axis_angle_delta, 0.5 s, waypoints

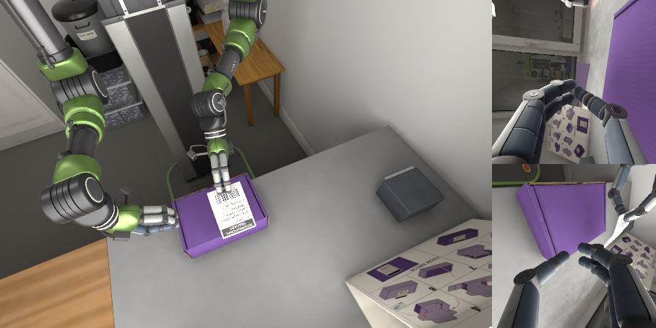R 474 -129 155, 8 69 -72, 9 71 69, 13, tips 0 -16 145, 12 14 147, -12 14 146. L 449 26 173, 96 -22 -15, -15 2 -99, 0, tips 0 7 145, 12 -6 146, -12 -6 146. Base. Camera 780 5 753, -54 15 -83, 38 92 -8

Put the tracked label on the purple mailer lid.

right position: 0.0 0.0 0.0; gripper: 1.3; thumb: 0.0 0.0 0.0; index: 0.0 0.1 0.0; middle: 0.0 0.0 0.0
left position: -4.9 -5.0 -0.6; rotation: -0.14 -0.94 0.31 4.9; thumb: 0.0 -0.6 -0.3; index: 0.0 0.6 -0.3; middle: 0.0 0.5 -0.3
